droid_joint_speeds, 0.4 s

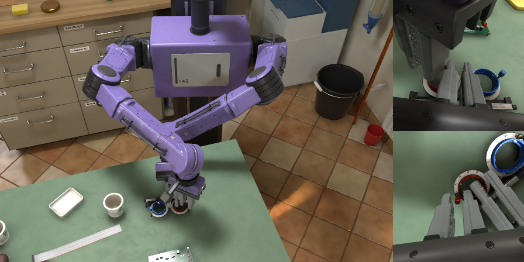R joints 114 14 62 74 91 92 52, 570 -54 47, 2 -1 -100, -47 -88 0, 17. L joints 111 -9 58 93 17 91 95, 568 -98 38, 91 3 -41, 4 -100 1, 11. Torso joints 647. Base. Camera 1233 -44 1129, -66 2 -75, 3 100 0

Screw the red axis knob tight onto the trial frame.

[0.04, 0.01, 0.01, 0.02, 0.01, 0.04, -0.01, 0.76, 0.03, 0.05, 0.03, 0.03, 0.01, -0.04, -0.03, 0.81, 0.000, 0.000, 0.000, 0.000]
